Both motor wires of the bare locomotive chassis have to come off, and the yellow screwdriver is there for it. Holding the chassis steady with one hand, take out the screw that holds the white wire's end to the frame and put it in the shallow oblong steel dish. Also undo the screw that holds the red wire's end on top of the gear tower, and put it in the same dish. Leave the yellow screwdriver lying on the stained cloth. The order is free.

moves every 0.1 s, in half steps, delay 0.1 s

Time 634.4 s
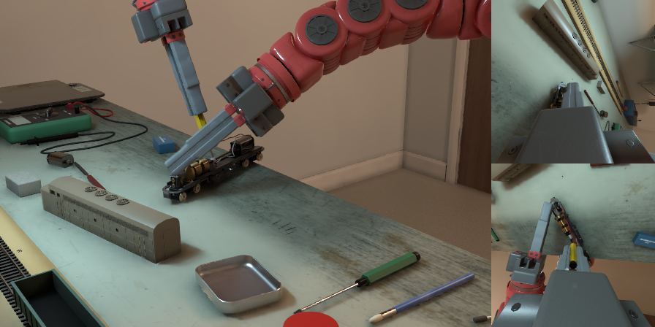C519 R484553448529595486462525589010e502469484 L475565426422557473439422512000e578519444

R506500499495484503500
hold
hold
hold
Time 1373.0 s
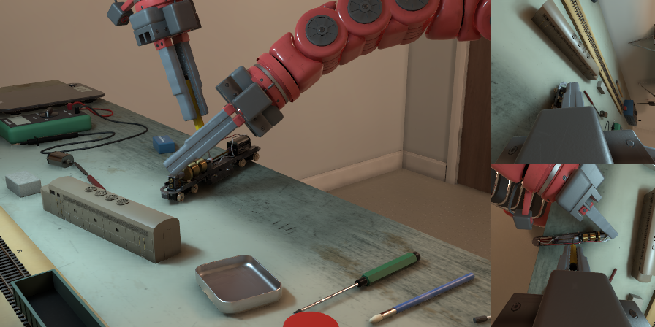C519 R483554447527595486432508427010e502469484 L475565425422557473439422512000e578519444

R503500500493474502500
R503500500493474502500
hold
hold
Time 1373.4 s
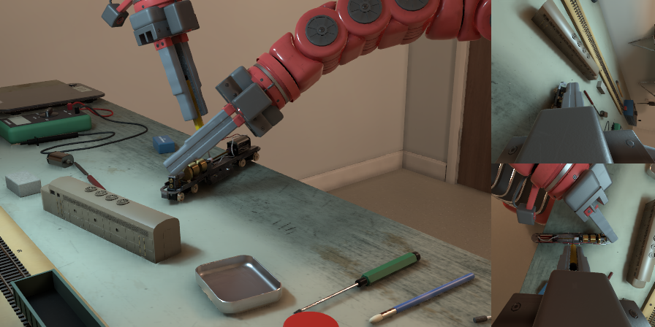C519 R483554447528595486441505420010e501470484 L475565425422557473439422512000e578519444

hold
hold
R504500498498486503500
R504500498493474505500
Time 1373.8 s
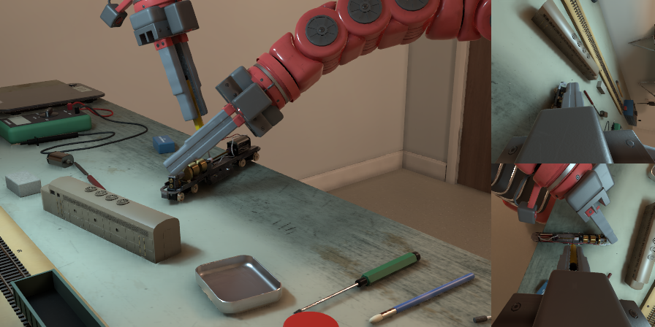C519 R483554447528595486442505418010e501470484 L475565425422557473439422512000e578519444

R504500501493476505500
R504500501
hold
R503500500500498500500
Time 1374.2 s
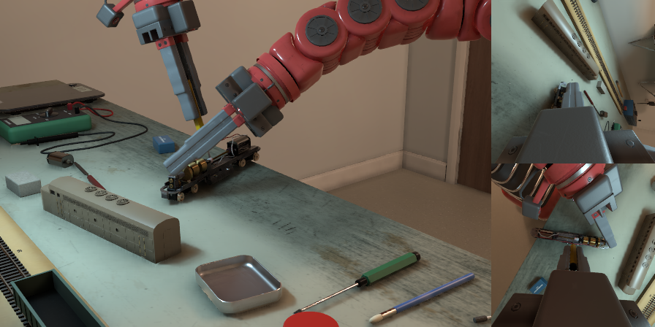C519 R483554447527595486452500412010e502470484 L475565425422557473439422512000e578519444

hold
hold
hold
hold
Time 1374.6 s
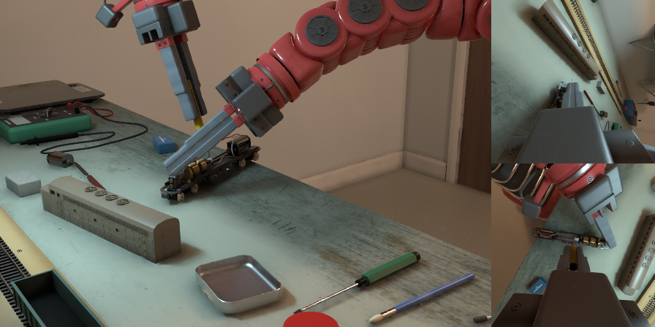C519 R483554447527595486452501412010e502470484 L475565425422557473439422512000e578519444

R504500501496486502500
R503500500493474502500
R503500500495476503500
R503500500496484502500
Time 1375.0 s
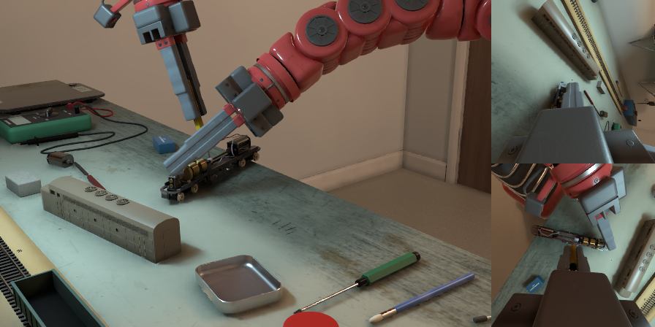C519 R483554447528595486460498409010e501470484 L475565425422557473439422512000e578519444

hold
hold
hold
hold
R504500498498486503500
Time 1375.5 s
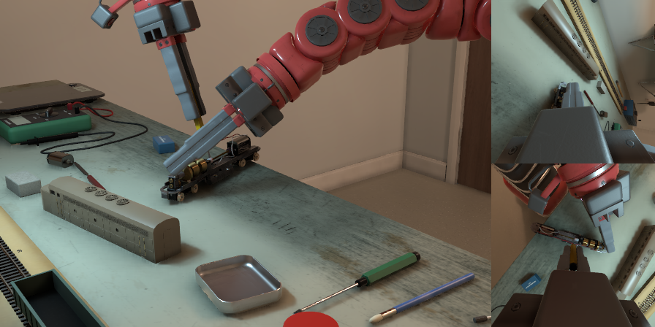C519 R483554447528595486464496407010e501470484 L475565425422557473439422512000e578519444

R503500500495476503500
R503500500495476503500
hold
hold
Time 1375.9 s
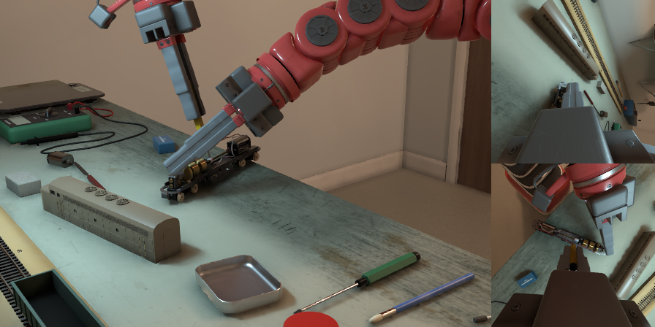C519 R483554447528595486474493404010e501470484 L475565425422557473439422512000e578519444

hold
hold
R503500500496486502500
R503500500493474505500
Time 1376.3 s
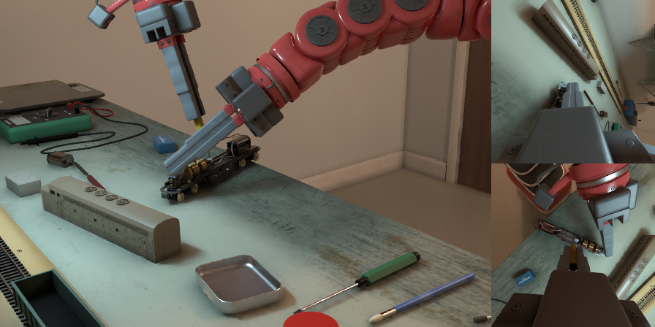C519 R483554447528595486475493403010e501470484 L475565425422557473439422512000e578519444

R503500500495474503500
hold
hold
hold
